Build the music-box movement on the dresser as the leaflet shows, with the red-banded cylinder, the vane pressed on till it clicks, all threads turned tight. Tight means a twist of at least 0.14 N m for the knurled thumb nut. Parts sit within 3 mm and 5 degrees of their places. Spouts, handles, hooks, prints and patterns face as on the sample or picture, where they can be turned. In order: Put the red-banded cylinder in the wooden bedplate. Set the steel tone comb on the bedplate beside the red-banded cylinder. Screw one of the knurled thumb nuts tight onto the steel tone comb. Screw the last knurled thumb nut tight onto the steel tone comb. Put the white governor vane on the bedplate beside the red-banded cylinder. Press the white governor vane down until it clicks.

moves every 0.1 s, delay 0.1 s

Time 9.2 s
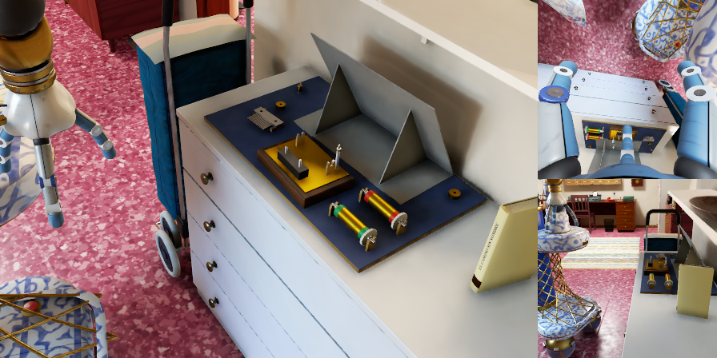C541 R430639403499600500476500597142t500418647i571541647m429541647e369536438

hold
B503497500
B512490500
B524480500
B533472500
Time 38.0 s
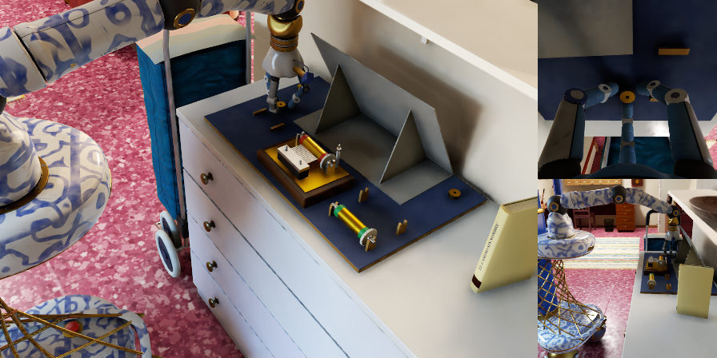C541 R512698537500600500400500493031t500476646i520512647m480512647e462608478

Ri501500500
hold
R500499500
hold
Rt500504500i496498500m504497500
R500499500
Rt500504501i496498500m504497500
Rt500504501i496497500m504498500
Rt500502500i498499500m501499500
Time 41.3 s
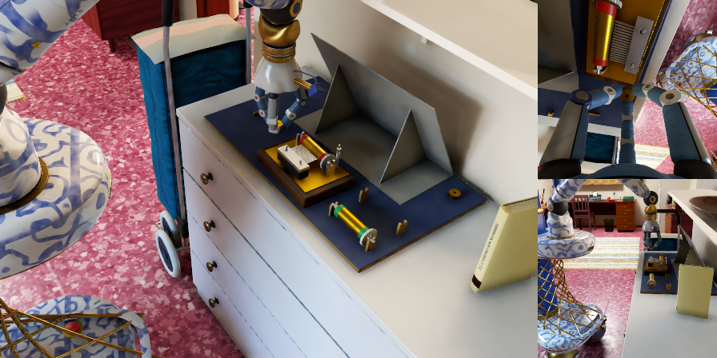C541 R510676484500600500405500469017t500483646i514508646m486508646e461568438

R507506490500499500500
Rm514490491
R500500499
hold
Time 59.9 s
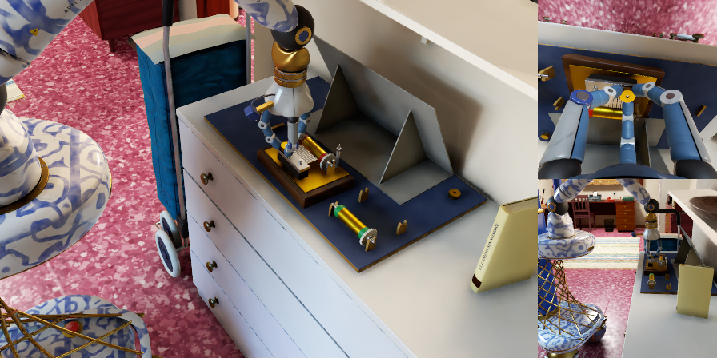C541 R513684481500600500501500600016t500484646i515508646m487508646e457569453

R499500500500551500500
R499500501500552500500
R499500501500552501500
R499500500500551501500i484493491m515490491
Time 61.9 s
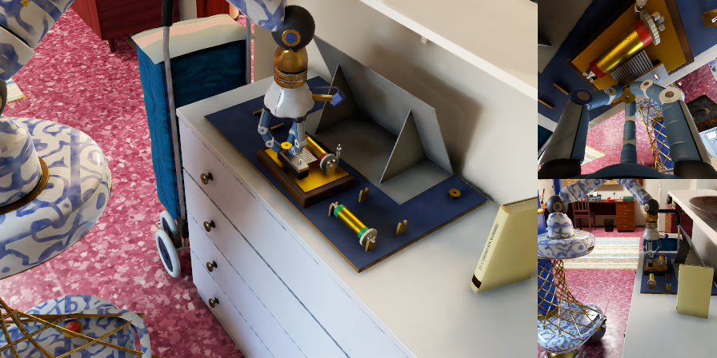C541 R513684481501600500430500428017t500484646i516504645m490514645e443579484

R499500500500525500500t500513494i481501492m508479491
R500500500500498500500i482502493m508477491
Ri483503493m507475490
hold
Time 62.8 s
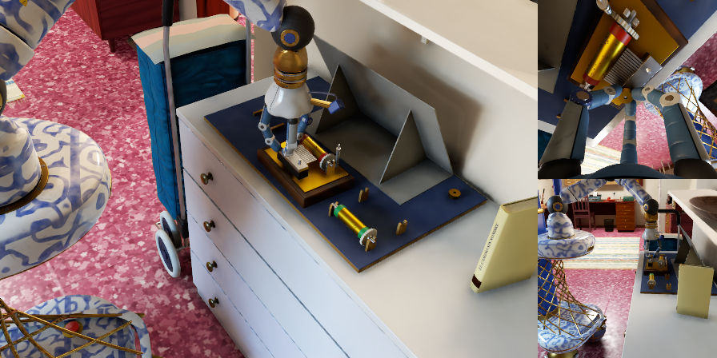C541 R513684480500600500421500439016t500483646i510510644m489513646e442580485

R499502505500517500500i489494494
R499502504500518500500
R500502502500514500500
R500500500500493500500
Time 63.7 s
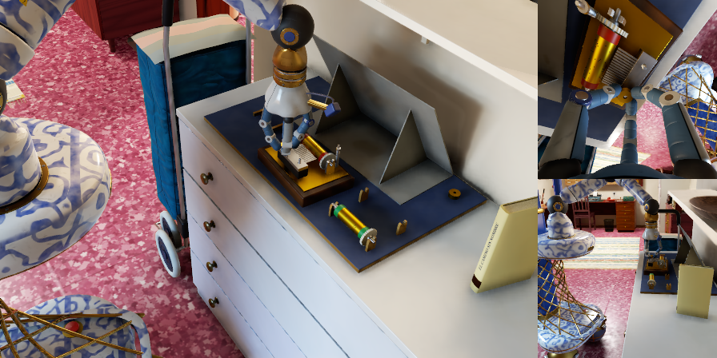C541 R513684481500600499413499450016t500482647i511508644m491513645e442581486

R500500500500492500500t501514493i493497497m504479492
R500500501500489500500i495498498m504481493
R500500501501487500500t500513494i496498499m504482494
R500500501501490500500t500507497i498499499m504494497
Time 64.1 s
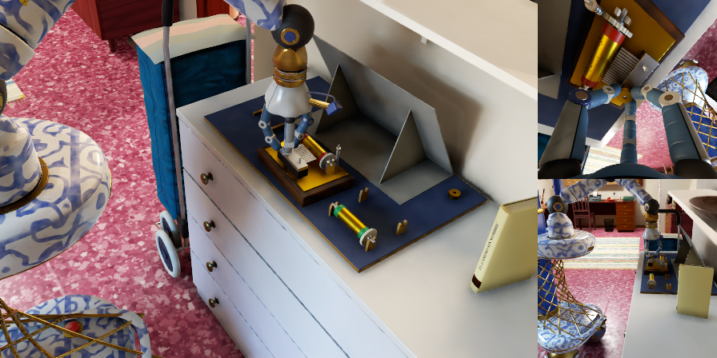C541 R513684481500600499420499440016t500481647i511509645m489512646e442580485

R500500501500495500500t500499500i500499500m501500500
Ri501500500m500501500
R499500500t500498500i502500500m499501500
Rt500498500m498501500
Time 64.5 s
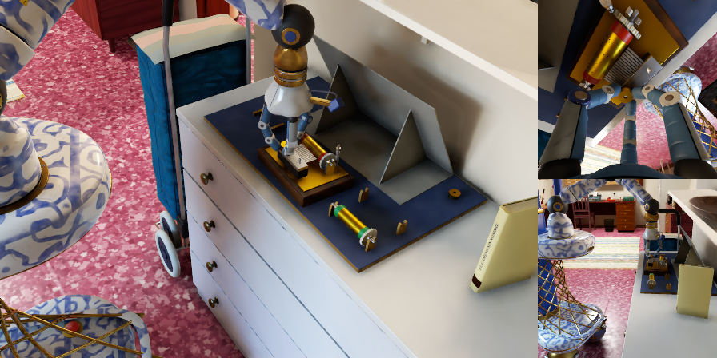C541 R513684481500600499424499435020t500480647i512510645m489513646e442580485

R500500500t500497500i502500500m497501500
Ri502500499
R500498500500487500500t500499500
R500496501501465500500t500501500i502501500m498500500
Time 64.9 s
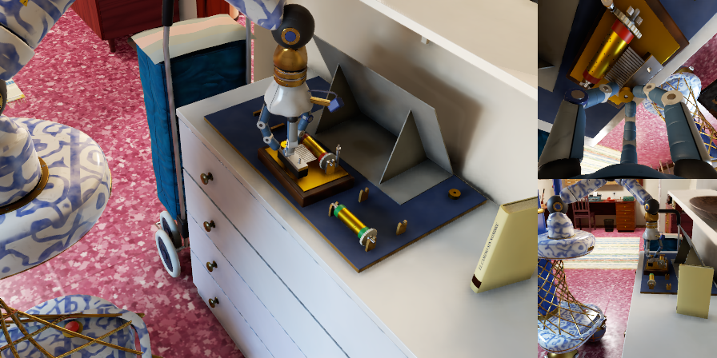C541 R513684481500600499426499433024t500477647i514510645m486514646e442580485

R500495501501450500500t500501500i502501501m497499500
R501496501501445499500
R500497500500445499500i502500501m498499500e505491488
R500499500500445500500i502500501m498499500
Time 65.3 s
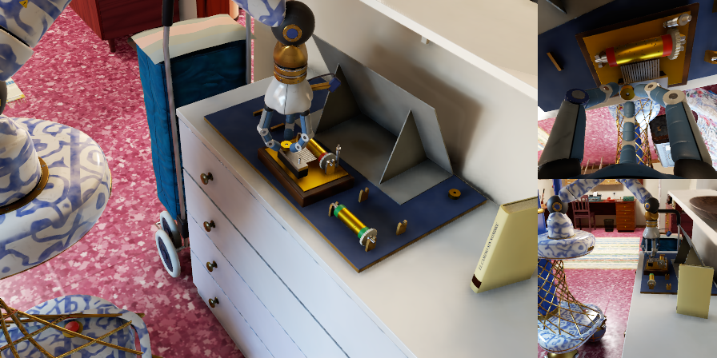C541 R513682481500600500490500400026t500478647i516511645m483513646e444575480

R500499501500445500500i503500501m498498500
R500499500500445500500
R500499499500445500500
R500500499500445499500i501501500m499500500
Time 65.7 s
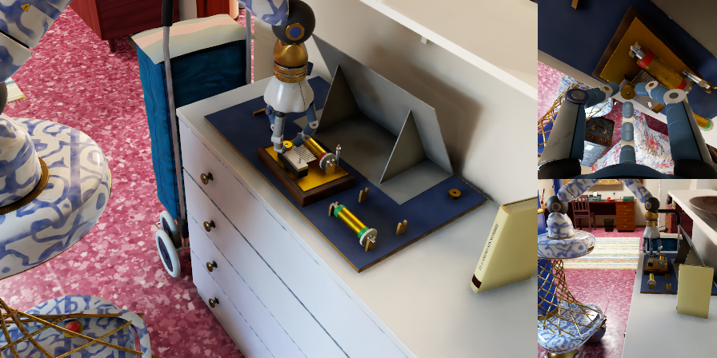C541 R513682481499600500575500434028t500478647i519511646m481511646e448571472

R500500500500445499500
R500500500500445500500
R501499500500446500500
R500499500500446500500e506497488
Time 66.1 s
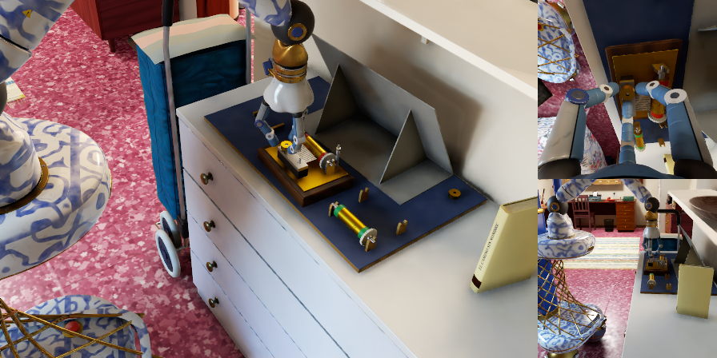C541 R513682481500600500599500511029t500478647i519511646m481512646e451569465

R499500500500445500500
R500500500500445500500
R501500499500445499500
R500500500500445499500
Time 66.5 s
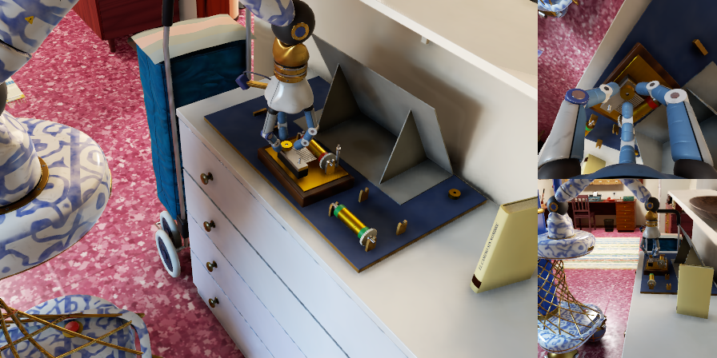C541 R513682481500600500559500581029t500478647i519511646m481512646e454568459

R500499500499445500500
R500499500499445500500
R500500500500445500500
R500501500500445500500
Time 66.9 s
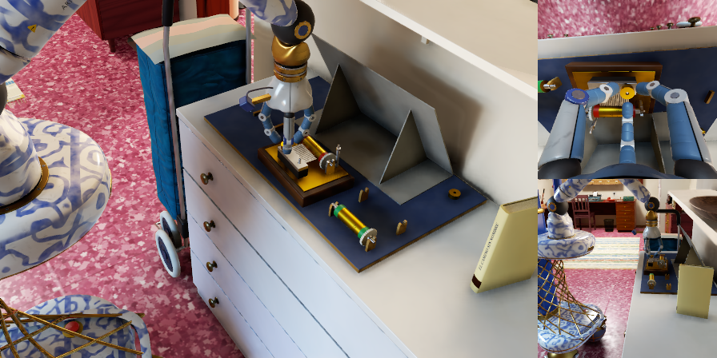C541 R513682482500600499489501599029t500478647i519511646m481512646e456568454

R500502499500445500500
R499503499500446499500e507503487
R499503500500446499500t500505500i496498500m503498500
R500501500500445500500
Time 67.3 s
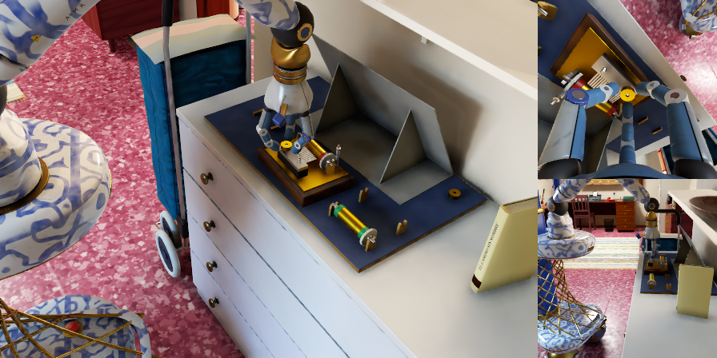C541 R513683481501600500419501559029t500478647i519511646m481512646e459569447

R501500500500457500500t500505500i496498500m503498500
R500499500500480500500t500501500i497498500m504498500
R499500500500495500500t500503499i497498499m503498499
Rt500508496i492495496m508495496
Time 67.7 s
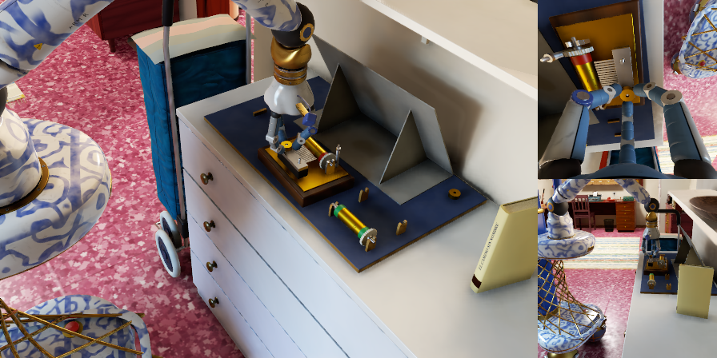C541 R513683481500600500401500514021t500482647i516509647m484509647e462570442

R500500500t500512494i487492492m512493493
R500500500500508500500t500514493i485491491m514492491
R500500500500521500500m514491491
R500500500500531500500
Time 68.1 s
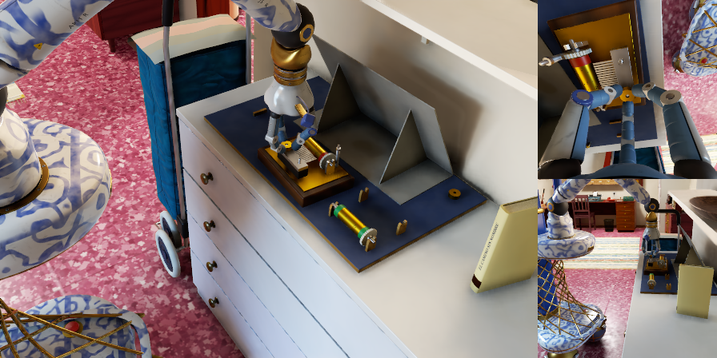C541 R513684481500600500404500527017t500484646i515507645m486510645e462570444

R500500500500533500500i484493491m513489492
R500500501500533500500i483495491
R500500500501533501500
R500500500501533501500i482497492m511487493
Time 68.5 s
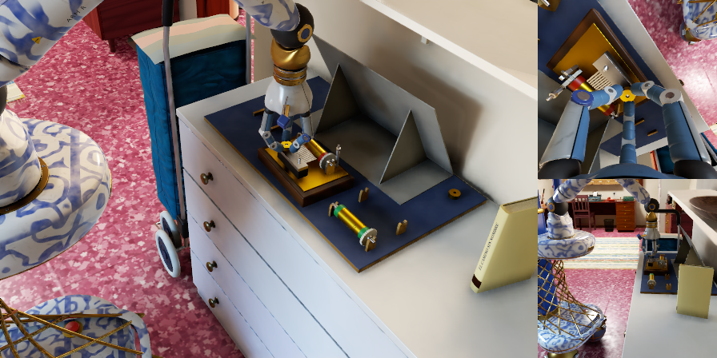C541 R513684481500600500429500570017t500484646i515505645m487511645e460569447

R500500500500533500500
R500500500500494500500m510486493
hold
hold
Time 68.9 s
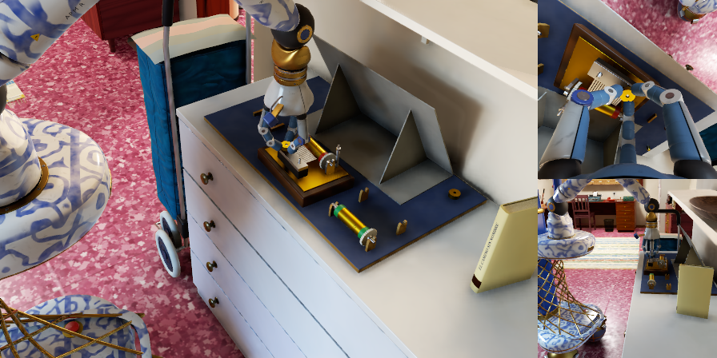C541 R513684481500600501435499576016t500484646i515507645m486509646e460569448

hold
hold
R501501501500508500500t500514493i481495490m514486490
R501502501500515500500t500515492i479494489m515485489
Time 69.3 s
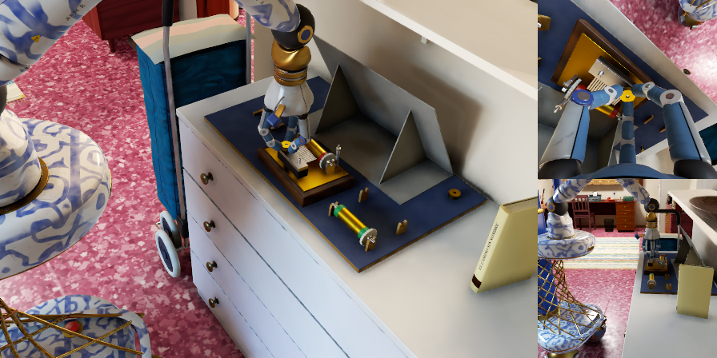C541 R513684481500600500438500578016t500484646i515507645m486509645e460569448

R501501501500518500500i479494488
R501501501500518500500t500516492i478494488m515485489
R500501501500518500500i477494487m515484488
R500501501500517500500t500517491m515484488
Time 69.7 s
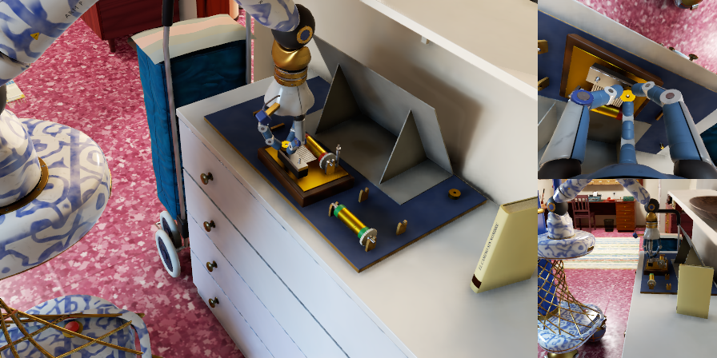C541 R513684481500600500457500590016t500484646i515507645m487509645e459569450

R501501501500514500500
R501501500500509500500
R500501501500507500500i475496487m515483488
R500501501500507500500
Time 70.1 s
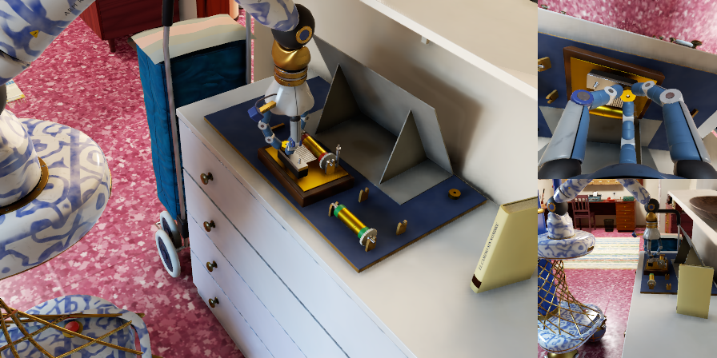C541 R513684481500600500474500597016t500484646i516506645m487509645e458569451

R500501501500507500500
R500501501500506500500
R501501502500506500500i474497486m519490488
R501501502500506500500
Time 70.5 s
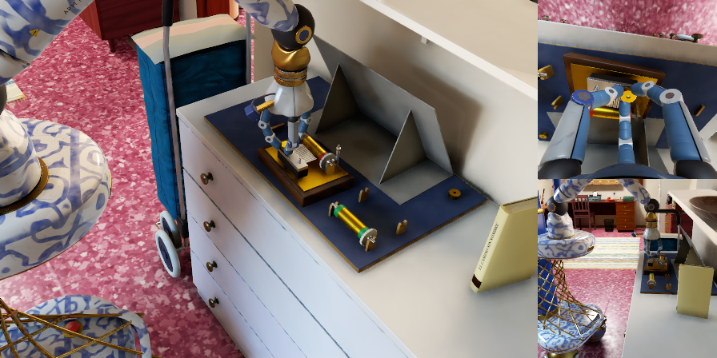C541 R513684481500600499483500599014t500488644i514507645m483499644e458569452

R501500502500506500500t501512493i476496487m520498490
R501500502501506500500t501506497i481491489m516507496
R502501501501507499500t500504499i489487492m511505498
R502501500500507499500t500502500i491489494m510506499
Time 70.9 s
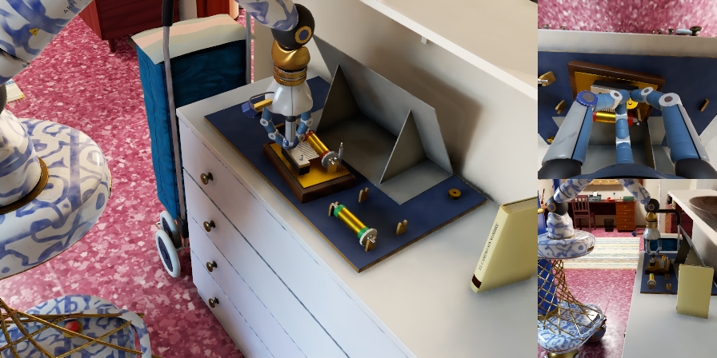C541 R513684481500600500492500600001t500495641i507507642m490494639e457569453

R502501500500511500500t500502500i493493496m509506500
R502502501500514500500t500490505i508503505m495511507
R501502501500510500500i507503504
Ri507504504
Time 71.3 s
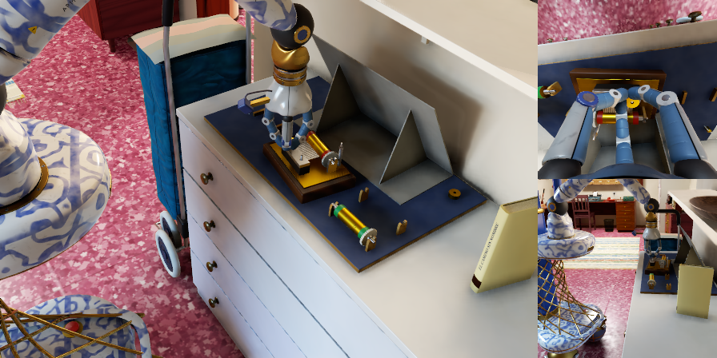C541 R513684481501600500508500600009t500488646i511506646m488497643e457569454

Ri504503502m497510504
R500500500i501501500m497511504
Rt500499500m496513505
Rm496514505
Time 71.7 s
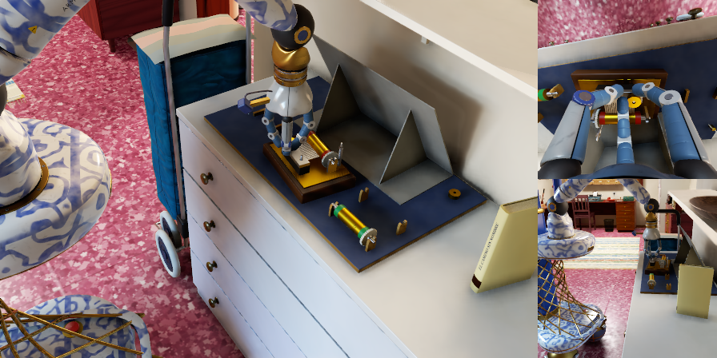C541 R513684481500600500509500600013t500485647i514508647m488500644e457568454

Ri499500500m496515504
Rm495514504
Rt500499500i501500500m493516504
Rt500494500i506503500m488520504
R500500503t500488500i510506500m481524503
R500499503m483524501
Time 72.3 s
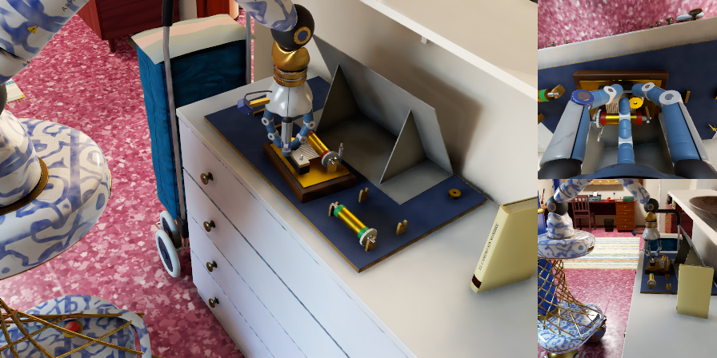C541 R513684481501600500509500600024t500481647i517509646m480509648e457568454

R499498501i506504500m491514499
Rm502495499
R500498500m506489499
R501498502m506489499
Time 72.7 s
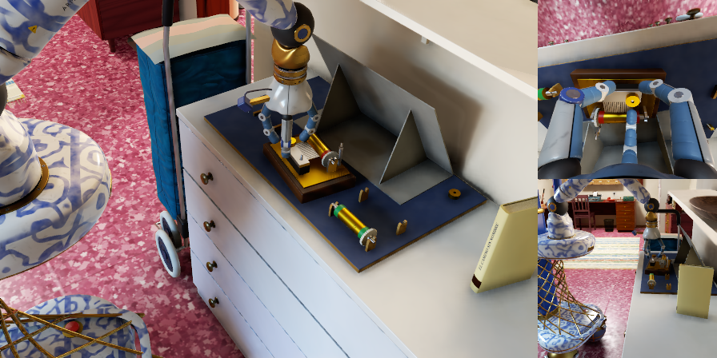C541 R513683481500600500508500600046t500472647i524514647m470523648e456568454

R502499504m504494499
R502500505
R502499505t500501500i499499500
R502500505m502499500
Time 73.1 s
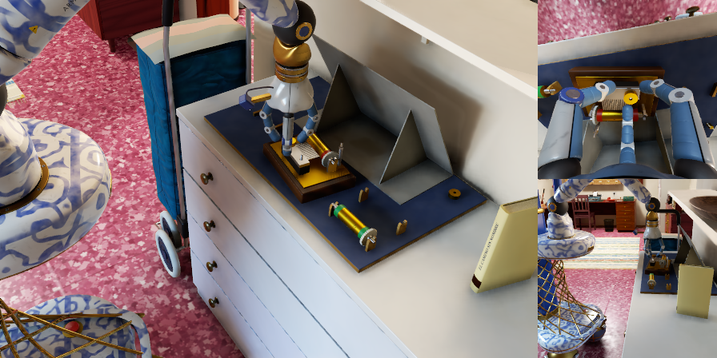C541 R514683483500600500508500600040t500472647i524514647m475515647e457569455

R502501506t500504499i495497499m505497499
R501502504t500503500i498499500m502498500
R501502502t500504500i496498500m504498500
Rt500502499i497498499m503498499
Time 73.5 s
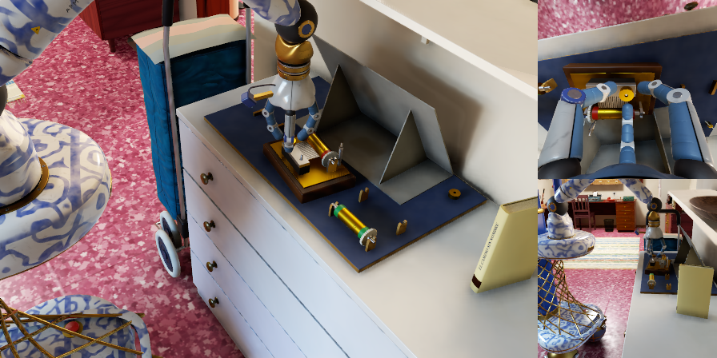C541 R515683485500600500509500600033t500476646i521512646m478513646e457570456

R500500500t500500501i500500501m500500501
Rt500504500i497498500m503498500
hold
Rt500505500i496497500m504497500
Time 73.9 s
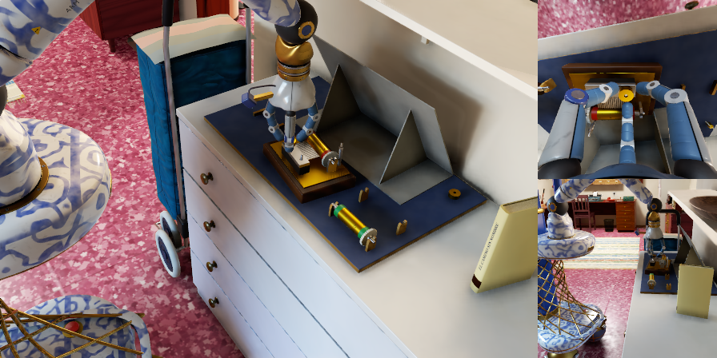C541 R515683485500600500508500600026t500480646i518510646m482511646e457570456

Rt500504500i496498500m504498500
Rt500499500m504498500
Rt500503498i497498498m503498498
Rt500507497i493496496m507496496
Rt500509496i492495495m508495495
Rt500509497i492496496m508495496
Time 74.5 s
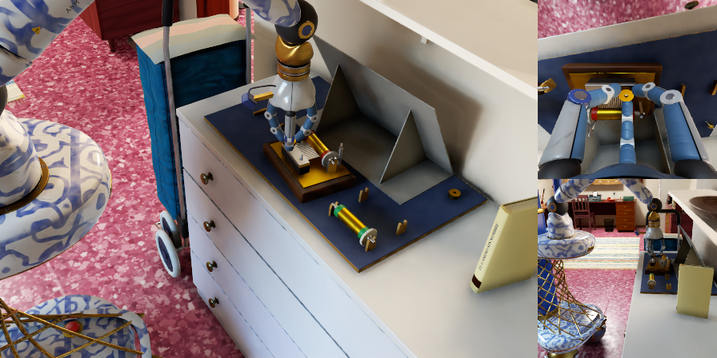C541 R515684485500600500508500600019t500482647i514508646m485509646e457570456

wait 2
Rm508495496
hold
Rt500505498i495497498m505497498
Rt500501500i499499500m501499500
Rt500499500i501500500m499500500
Rt500499500i501501500m499501500
Rt500499499
hold
R500500499500500501500
R500499499
R501499498
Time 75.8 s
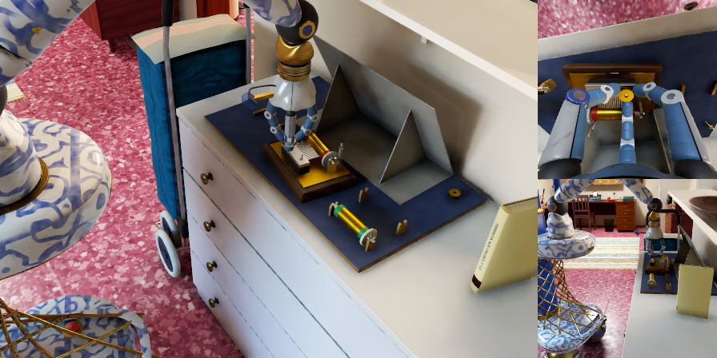C541 R515683485500600500508500600022t500480646i515509646m484510646e458570456

hold
hold
R500499500t500503501i502500501m502498501
Rt500504501m503498501
Rt500504500m504498500
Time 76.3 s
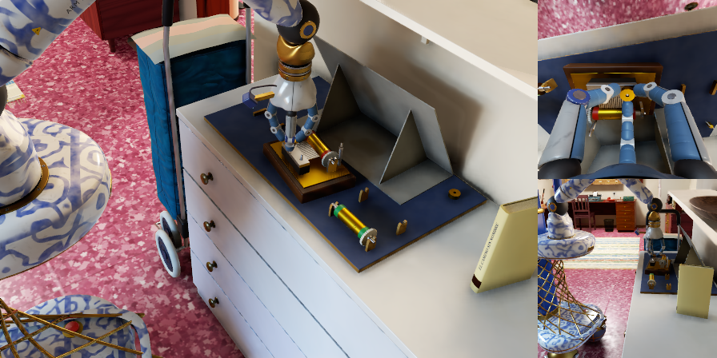C541 R515683485499600500508500600022t500481646i516510646m484509646e458570456

Rt500502499i497499499m503498498
Rt500510495i487493493m513492492
Rt500517491i478488487m521487486
Rt500518490i478488486m523486484
Rt500518490i479488486m523486484
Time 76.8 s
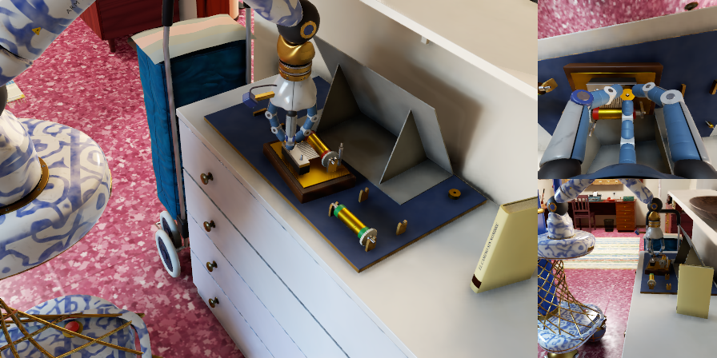C541 R515683485500600500508500600015t500484646i513508645m487508646e458570455

R500501500t500519490i479488487m523486484
Rt500513493i480489487
Rt500514492i479489486m522488485
Rt500515491i478488485m522487484
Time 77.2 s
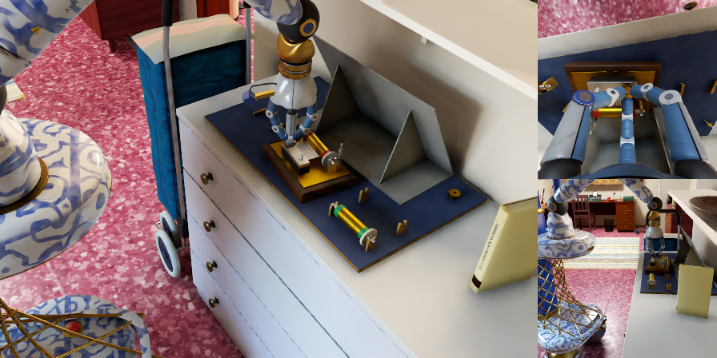C541 R515682485500600500508500600009t500489644i512506644m489506644e458570455

R499504499t500516491i477488484m523487483
Rt500516490i476487483m524486482
Rt500517490i476486482m525486481
R500500500500500500500t500518489i475486481m526485480
Rt500519488i474486480m527485479
Ri473485479m527485478
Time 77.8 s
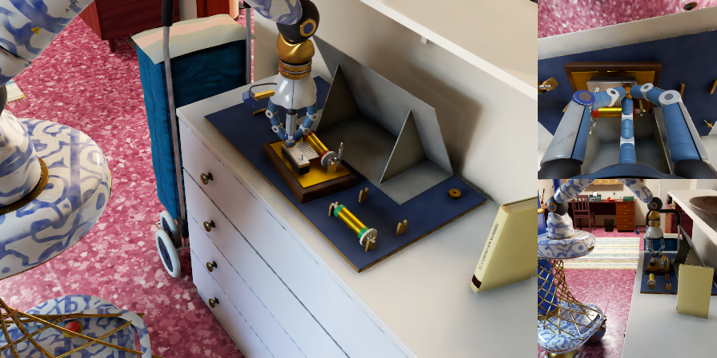C541 R515682485500600500508500600009t500489644i512506644m489506645e457570455

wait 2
Rt500513492i480489486m520489485
Rt500500499i494497497m505497496
Rt500491503i506504502m494504502
Rt500489503i507505502m492506502
Rt500488504i509506503m491506503
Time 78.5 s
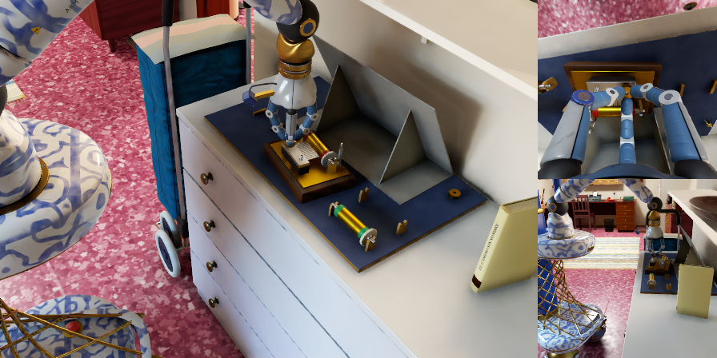C541 R515682485500600500508500600013t500486644i513507645m488507645e457570455

Rt500492502i505503501m495503501
Rt500499500i501501500
hold
Rt500502499i499500500
hold
Rt500501500
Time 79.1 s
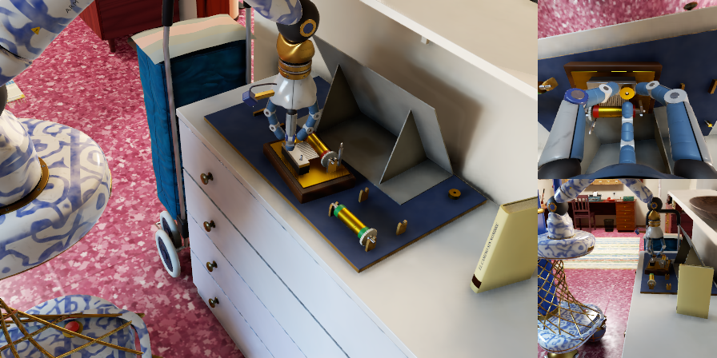C541 R515682485500600500508500600028t500478646i519511646m481511646e457570455

R500500500m501500500
R500503499
R500505499
R500504499500501500500
hold
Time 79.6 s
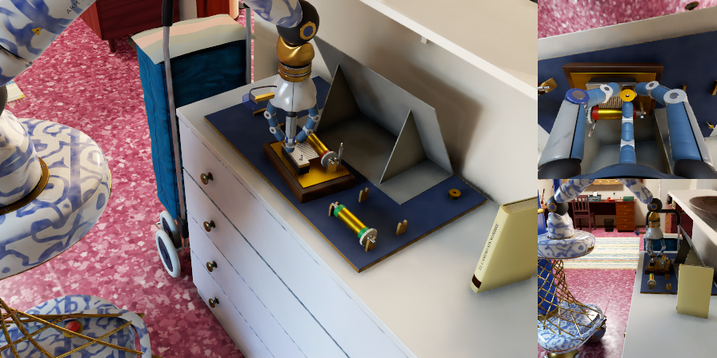C541 R515684484500600500509500600027t500478647i518511646m482511646e458571455

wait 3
R500499501
R499498501t500502500i498499500m502498500
Rt500505500i496498500m504497500
hold
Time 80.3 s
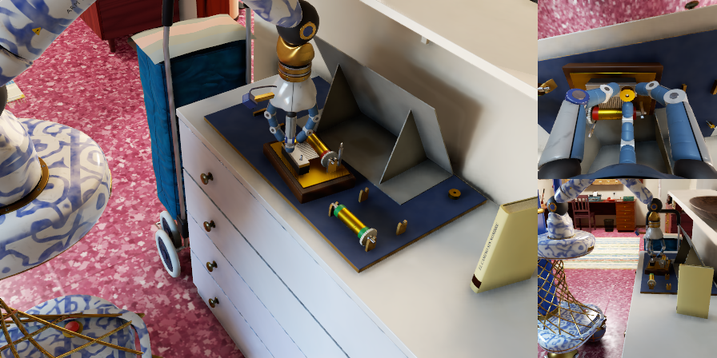C541 R515683485500600500509500600025t500480646i518511646m483510646e458570456

Rt500505500i496498500m504498500
Rt500499500i496497500m500499500
Rt500506497i494496497m507496496
Rt500517491i481489488m520488487
Rt500520490i479488485m523487485
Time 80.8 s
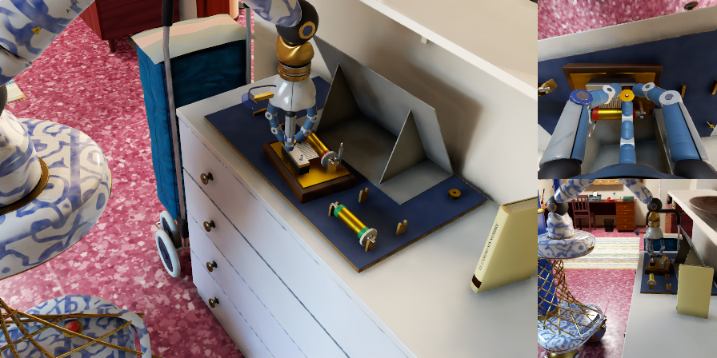C541 R515683485500600500509500600018t500482647i514508646m485508646e458570456

Rt500519490
Ri479488485m522487485
hold
R500500500m522486485
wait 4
R500500500500507500500
R500501500500515500500
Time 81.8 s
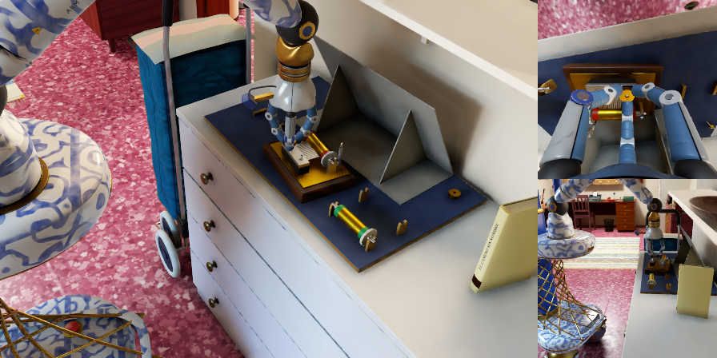C541 R515684485500600500510500599016t500484646i513508645m486508646e458570456

R500501500500519500500t500519490i477488485m522485485
R500500500500519500500t500522487i474487482m524483482
R499500500500519500500t500525485i469487478m526480479
R500500500500517500500t500527483i467487475m528477475
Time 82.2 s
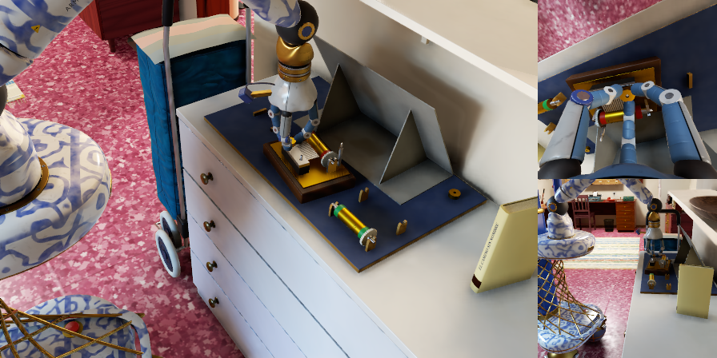C541 R515684485500600500537500593016t500484646i515505645m488511645e456570458

R501500500501511500500t500522488i473492483m522478482
Rt500520488i474494484m519477483
Rt500523487i470493481m522475480
Rt500526484i467492477m525473476
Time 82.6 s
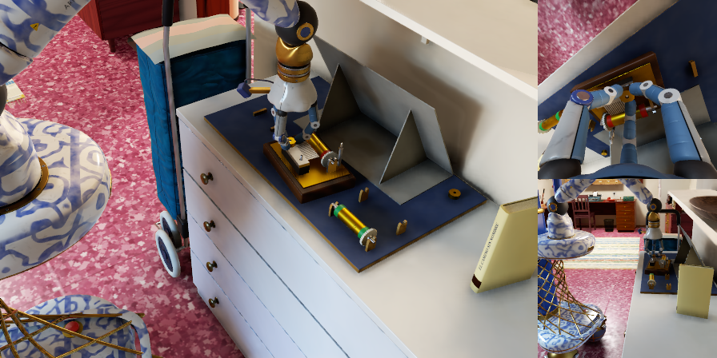C541 R515684485500600500549500587015t500484646i515503645m489512645e456570459

R500500500500501500500t500527483i465491476m526472474
R501500499500507500500i465492476m526471474
R501500499500515500500i465493476
R501500499500518500500m525470474
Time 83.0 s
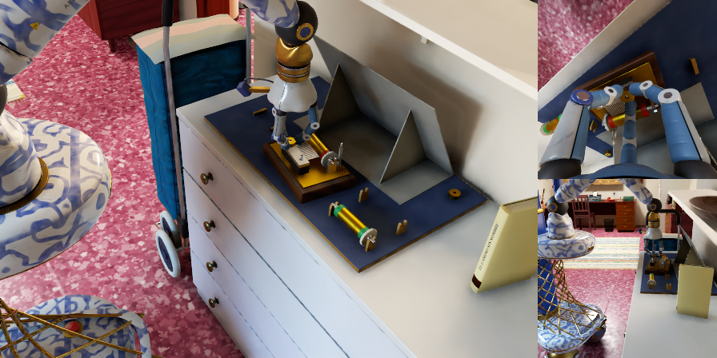C541 R515684485500600500558500581015t500485646i514503645m489513645e456570460

R501500499500518500500
R501500499500514501500i465495476m523468474
R500500500500496500500
Rt501527483i466493477m522467474
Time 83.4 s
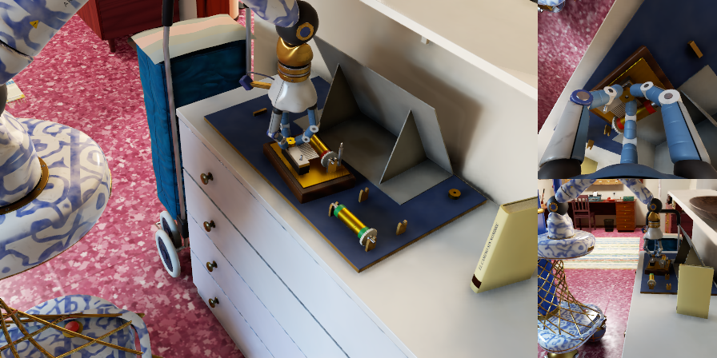C541 R515684485500600500567500574015t500484646i512508645m490512645e455571461

hold
Rt501527483i470488478m523467474
hold
R500500499500499500500t501525485i473490482m520468477
R500500499500493500500t501521489i478494487m514470482
